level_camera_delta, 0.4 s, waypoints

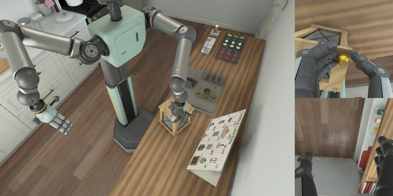R -504 765 432, 0 100 0, 94 0 -33, 126, tips 0 -75 145, 23 74 147, 0 74 147, -23 74 147. L 130 967 563, 0 100 -1, -70 0 -71, 26, tips 0 23 145, 23 -21 147, 0 -21 147, -23 -21 147. Base. Camera 1188, -5 80 60, 100 6 0

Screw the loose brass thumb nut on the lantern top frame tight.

R499500500m500500500r500500500 L502500507500390501499t500500500i500501500m500500500r500500500 B500500500
